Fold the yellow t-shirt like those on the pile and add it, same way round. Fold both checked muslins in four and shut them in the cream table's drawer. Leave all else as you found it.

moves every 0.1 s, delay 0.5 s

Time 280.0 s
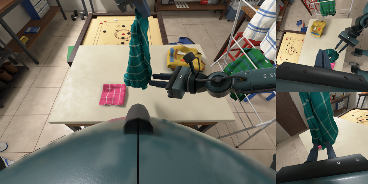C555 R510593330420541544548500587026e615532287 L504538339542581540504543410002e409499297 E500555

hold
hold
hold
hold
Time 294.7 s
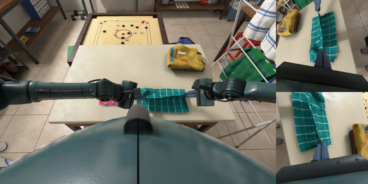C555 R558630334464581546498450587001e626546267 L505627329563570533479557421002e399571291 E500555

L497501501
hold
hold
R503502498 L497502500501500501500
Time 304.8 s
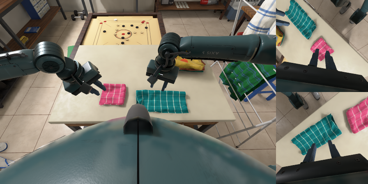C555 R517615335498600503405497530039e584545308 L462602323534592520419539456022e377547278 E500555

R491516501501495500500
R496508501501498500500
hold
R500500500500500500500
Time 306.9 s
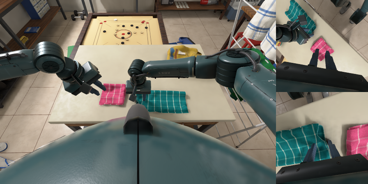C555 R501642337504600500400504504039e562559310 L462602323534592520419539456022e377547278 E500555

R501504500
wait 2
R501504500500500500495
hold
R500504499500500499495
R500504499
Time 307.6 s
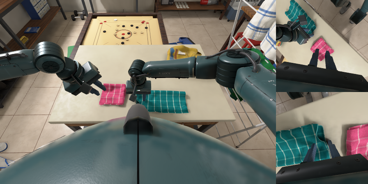C555 R501642337503600500400503503039e563559310 L462602323534592520419539456022e377547278 E500555

R500504499499500500495
hold
R500504499500500500495
hold
R500504499500500501495
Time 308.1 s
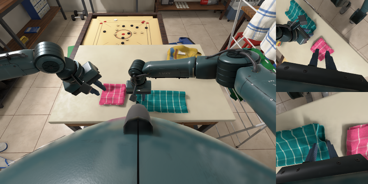C555 R501642338504600501400504503031e562559310 L462602323534592520419539456022e377547278 E500555

hold
R500504499499501500495
hold
R501504499500500500495
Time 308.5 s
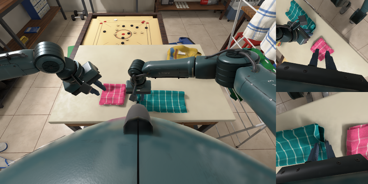C555 R501642338504600500400504503022e562559310 L462602323534592520419539456022e377547278 E500555

hold
R501505500500500500497
hold
R501505499499500501497
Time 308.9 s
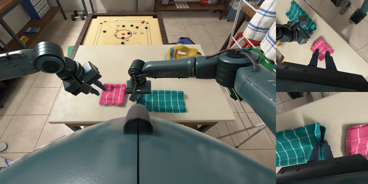C555 R500642338504600500400504504015e562559310 L462602323534592520419539456022e377547278 E500555

R501505499499500501497
R500505499500500500497
hold
hold
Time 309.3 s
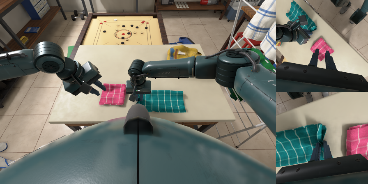C555 R500642338504600500400504504011e562559311 L462602323534592520419539456022e377547278 E500555

R500505499500500500494
R500505499500500500495
hold
R501505499499500501495
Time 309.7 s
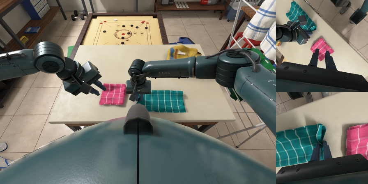C555 R501642338504600500400504504011e562559311 L462602323534592520419539456022e377547278 E500555

R501505499499500501495
hold
hold
hold
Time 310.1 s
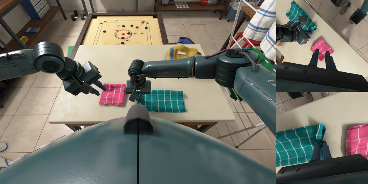C555 R500642338504600501400504503009e562559311 L462602323534592520419539456022e377547278 E500555

hold
R502499499500501501500
R504494499500500503500
R505486500500500504500
R506480500500500505500
R508479500500500506500
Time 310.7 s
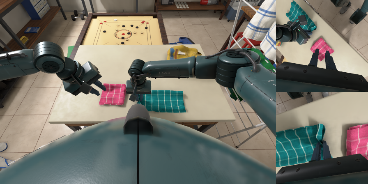C555 R501642338504600500400504503008e562559311 L462602323534592520419539456022e377547278 E500555

R511481499500500507500
R512482499500500508500
R513483500500500508500 L500500500
R515485499500500508500
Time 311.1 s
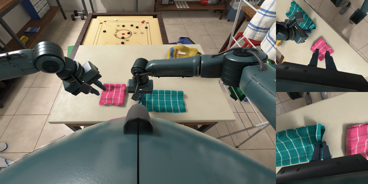C555 R502638337499600500400499504007e569556310 L462602323534592520419539456022e377547278 E500555

R517487499500500509500
R518490499500500508500
R518491499500500508500
R519492499500500509500
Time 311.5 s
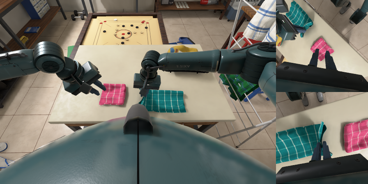C555 R507629337488599501401488503007e581553308 L462602323534592520419539456022e377546278 E500555

R520495499500500509500e526497483
R520497500500500508500
R520498500500500508500
R520501499500501509500
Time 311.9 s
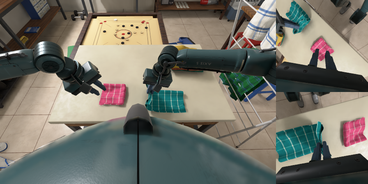C555 R515624336475597501403475503007e594552302 L462602323534592520419539456022e376547278 E500555

R520503499500501509500
R520505499501500509500
R519507499501500509500
R519508500500500508500
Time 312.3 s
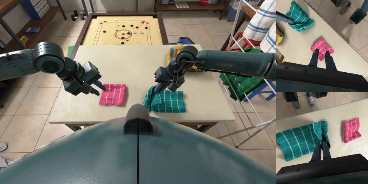C555 R523622336463593501407463503007e605552294 L462603323534592520419539456022e377547278 E500555

R519510500500500508500
R517511499500500508500
R516512499500500507500
R517513500500500507500
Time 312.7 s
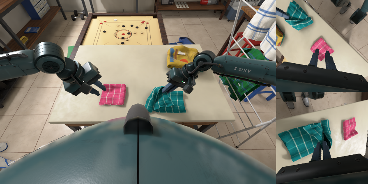C555 R532623336450587502413450503007e613554285 L462603323534592520419539456022e377547278 E500555

R516513499501500507500
R513511499501500506500
R508507500500500504500
R503503500
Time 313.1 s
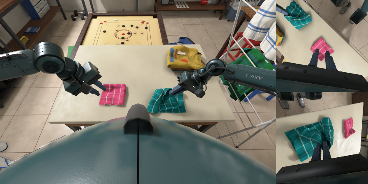C555 R540628335440580502420440503007e617557279 L462603323534592520419539456022e377547278 E500555

R501501500
hold
hold
hold
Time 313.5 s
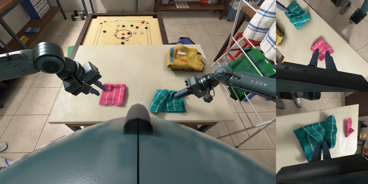C555 R547633335432573503427432503007e618561275 L462603323534592520419539456022e377547278 E500555

hold
R499500500
hold
R499500500
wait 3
